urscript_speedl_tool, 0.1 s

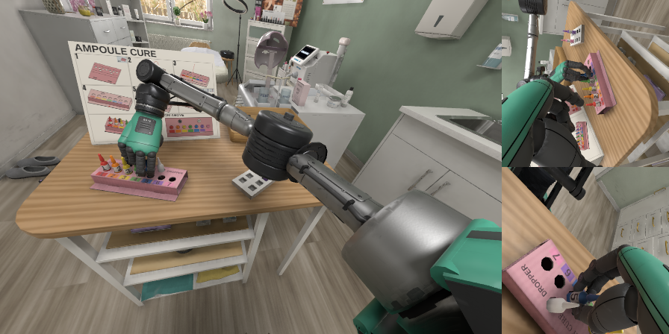R -226 325 337, -27 96 -1, 16 3 -99, 8, tips 15 35 125, 24 60 126, 6 56 125, -11 43 56, -22 42 51. L -485 191 133, -11 78 62, -98 1 -18, 61, tips 15 5 124, 15 -99 126, 6 -44 74, -10 -40 66, -21 -39 60. Base. Head -30 28. Camera 1199, 8 65 76, 99 -12 0

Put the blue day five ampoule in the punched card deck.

speedl(in_tool([0.001, 0.000, 0.005, 0.00, 0.00, 0.00]), a=5) # right
rq_move(255) # right
set_thumb([0.000, 0.000, 0.000]) # right
set_index([0.000, 0.000, 0.000]) # right
set_middle([0.000, 0.000, 0.000]) # right
set_ring([0.000, 0.000, 0.000]) # right
set_little([0.000, 0.000, 0.000]) # right
speedl(in_tool([0.000, 0.000, 0.000, 0.00, 0.00, 0.00]), a=5) # left
rq_move(92) # left
set_thumb([0.000, 0.000, 0.000]) # left
set_index([0.000, 0.000, 0.000]) # left
set_middle([0.000, 0.000, 0.000]) # left
set_ring([0.000, 0.000, 0.000]) # left
set_little([0.000, 0.000, 0.000]) # left
set_base([0.000, 0.000, 0.00])
set_head([0.00, 0.00])
